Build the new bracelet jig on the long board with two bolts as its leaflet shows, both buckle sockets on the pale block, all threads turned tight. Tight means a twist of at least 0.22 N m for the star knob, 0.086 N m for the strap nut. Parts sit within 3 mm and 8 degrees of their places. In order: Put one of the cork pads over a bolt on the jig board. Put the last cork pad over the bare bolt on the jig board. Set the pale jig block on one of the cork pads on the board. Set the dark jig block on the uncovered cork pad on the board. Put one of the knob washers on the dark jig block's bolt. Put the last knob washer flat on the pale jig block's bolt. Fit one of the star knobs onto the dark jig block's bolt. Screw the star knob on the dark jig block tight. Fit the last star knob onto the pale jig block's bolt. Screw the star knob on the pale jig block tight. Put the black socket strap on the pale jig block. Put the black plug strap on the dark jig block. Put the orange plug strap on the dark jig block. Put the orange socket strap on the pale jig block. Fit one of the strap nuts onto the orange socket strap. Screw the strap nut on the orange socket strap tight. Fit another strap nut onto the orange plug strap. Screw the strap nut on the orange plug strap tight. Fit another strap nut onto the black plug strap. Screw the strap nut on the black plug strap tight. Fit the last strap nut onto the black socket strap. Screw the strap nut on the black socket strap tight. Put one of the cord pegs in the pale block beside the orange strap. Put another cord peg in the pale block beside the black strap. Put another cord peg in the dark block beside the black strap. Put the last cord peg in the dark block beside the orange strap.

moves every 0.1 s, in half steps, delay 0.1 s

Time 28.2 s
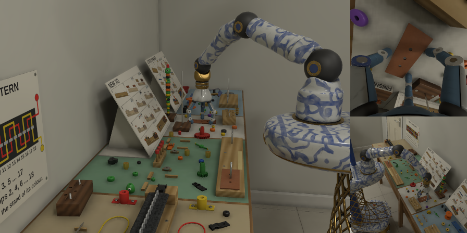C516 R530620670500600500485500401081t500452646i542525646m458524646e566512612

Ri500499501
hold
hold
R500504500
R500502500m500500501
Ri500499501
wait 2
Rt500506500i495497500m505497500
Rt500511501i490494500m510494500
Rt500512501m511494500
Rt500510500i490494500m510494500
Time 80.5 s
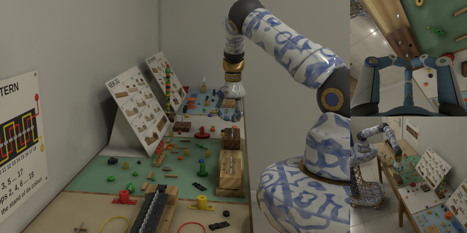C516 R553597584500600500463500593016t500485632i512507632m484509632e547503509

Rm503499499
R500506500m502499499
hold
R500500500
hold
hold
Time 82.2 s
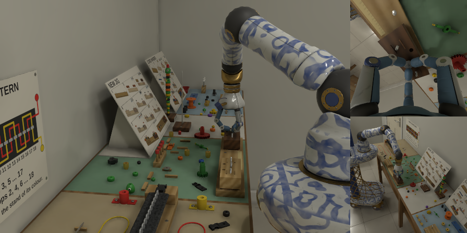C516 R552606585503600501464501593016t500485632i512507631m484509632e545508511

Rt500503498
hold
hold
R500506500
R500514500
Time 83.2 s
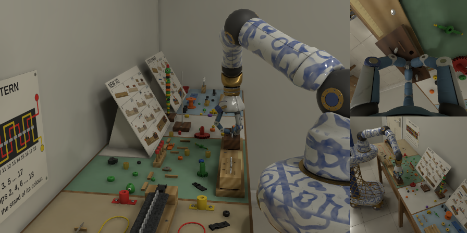C516 R552608585503600501464501593016t500485632i512507631m484509633e545510511

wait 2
Rt500501499i498499499m502499499
Rt500499500i499500500m501500500
Ri501501500m499501500
Rt500498500i502501500m498501500
Rt500497500i503502500m497502500
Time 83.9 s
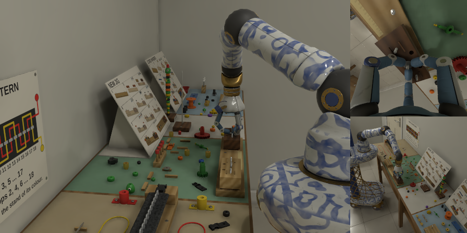C516 R552609585503600501464501593017t500484632i512507631m484509632e545510511

Rt500497500i503502500m496502500
Rm496502501
hold
Rt500499500m497502501
hold
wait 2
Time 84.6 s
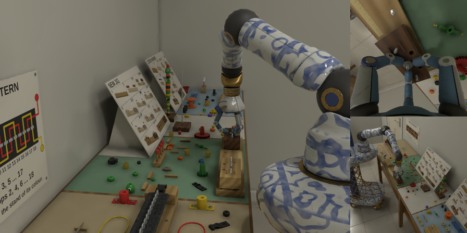C516 R552609585503600501464501593025t500480632i516509631m479512632e545510511

R500484500t500497500i503502500m497502501
R496468497i504502501
R485464487t500497501i504502501m501500500e488480479
R469468473e476476469
R444484453
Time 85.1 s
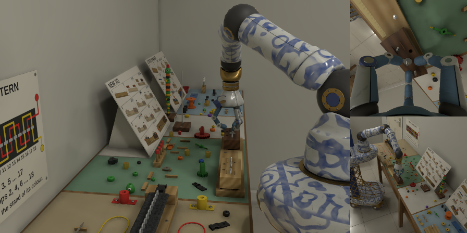C516 R549602582503600501464500593031t500477633i519511632m478513633e542505507

R425504436
R415512428498502501500m501499500
R414512426499502503500
R416512427
R415512428
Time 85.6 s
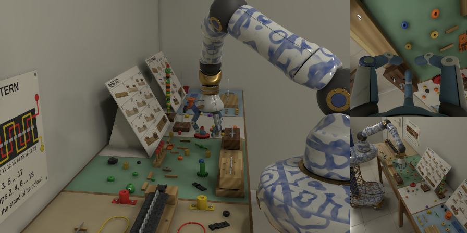C516 R526604562502600501465500594031t500477633i520511632m480512633e531500492

R415512428498500501500e463500445
R416512427e465504446
R417512429499500503500e469504448
R418512431
R429512439
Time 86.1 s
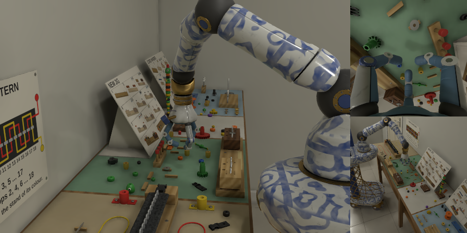C516 R503608543501600501465500594030t500477633i520511632m480512633e522500477

R443514450
R468518471
R489522490
R497516499
hold
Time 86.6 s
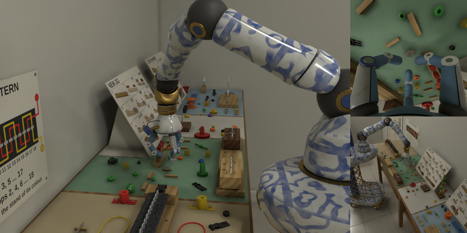C516 R494612536501600500465500594030t500477633i520511632m480512633e519503473

hold
hold
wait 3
R497516499
R495532498498498501500
R497534499
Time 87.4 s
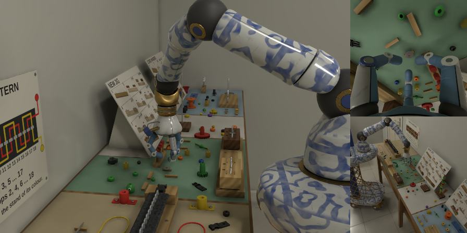C516 R494615535501600500465500594030t500477633i520511632m480512633e518505474

R498530501
R500522500501500502500
R499514498
R499506498
R500502500
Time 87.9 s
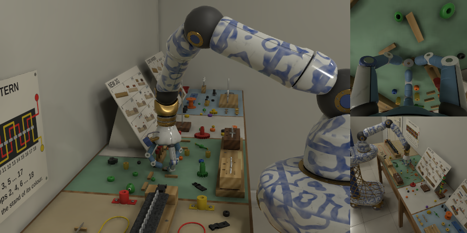C516 R493621535500600500464500593030t500477633i520511632m480512633e517508476

hold
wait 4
Rt500505500i496498501m505497500
hold
Rt500505500i496498500
Rt500504500i495497500m505497500
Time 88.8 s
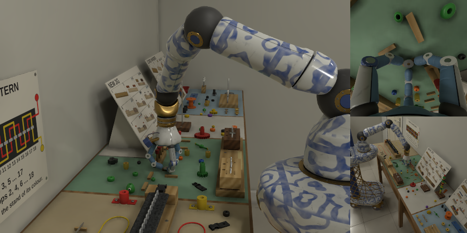C516 R493621535500600500464500593023t500481633i517510633m484509633e517508476

Rt500504500i499500500m505497500
Rt500504500i500500499m505497500
Rt500500499i497498498m501499499
Rt500501498i494496496m503498497
Rt500502498i492495496m504497496
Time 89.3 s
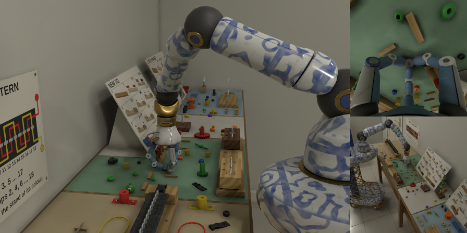C516 R493621535500600500464500593018t500484633i517510634m488508633e517508476

Ri494496496
Ri494496497
hold
hold
R502486499
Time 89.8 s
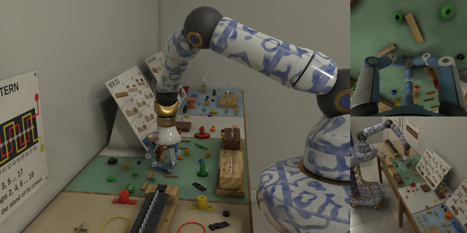C516 R493621535500600500464500593016t500484632i516509633m488507632e517508476

R502468499t500502498
R504448498
R511440495i494498497
R539444479e521448470
R570456462
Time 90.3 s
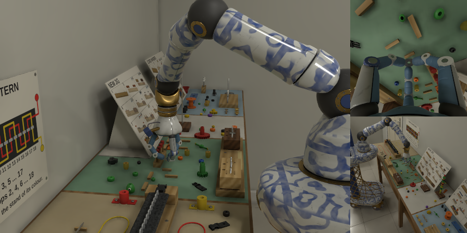C516 R496610534499600500464500593016t500484632i515508633m488507632e521498471

R588466451
R591472450
R593474449
R592474447
R592476447
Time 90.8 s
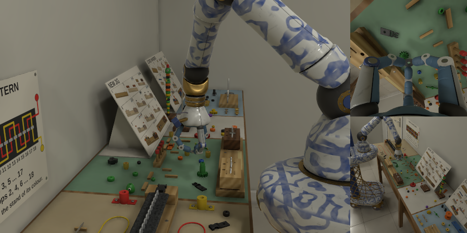C516 R520601520498600500464499593016t500484632i515509633m488507632e536479464

R589476451e551454473
R579482456
R561490464
R535506481
R514516493
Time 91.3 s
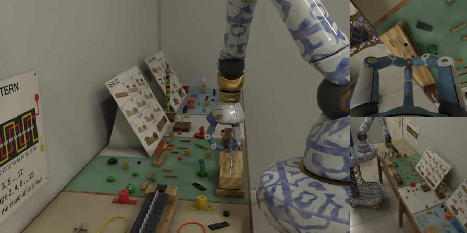C516 R540597509498600500464499593016t500484632i515509633m488507632e547470460

R504514500
hold
R500500500
hold
hold
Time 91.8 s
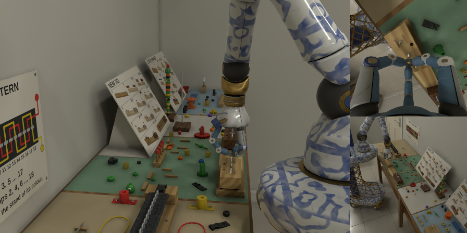C516 R541599508499600500464500593016t500484632i515509633m488507632e546470461

hold
hold
R501514502503502501500
R502528504504502503500
R502526504
R501518502501500502500
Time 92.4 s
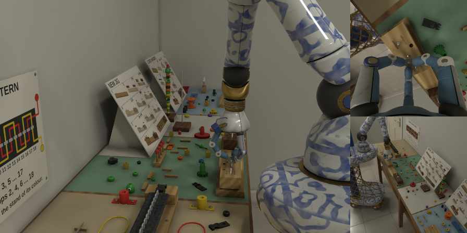C516 R541603509498600501465498594016t500484632i515509633m488507632e545472464

R500514500
R499512498
hold
R500504500
Rt500500501i498498498m502498498
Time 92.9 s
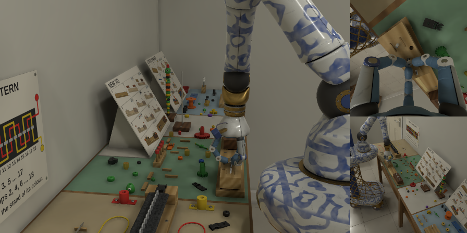C516 R541606509498600502465498594013t500486630i513508632m488506632e544473466

Rt500500501i497498498m502499499
hold
Ri498499498
hold
hold
